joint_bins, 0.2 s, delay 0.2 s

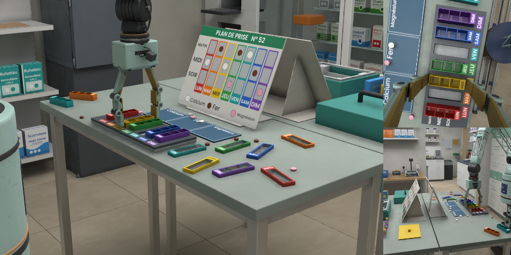R joints -29 50 110 0 20 119, 671 355 44, 0 0 -100, -100 0 0, 118. Torso joints 262. Base. Camera -242 -1112 546, 58 76 -30, 79 -61 -1

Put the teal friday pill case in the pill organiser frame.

126 124 127 128 133 126 171 128 128 128 128
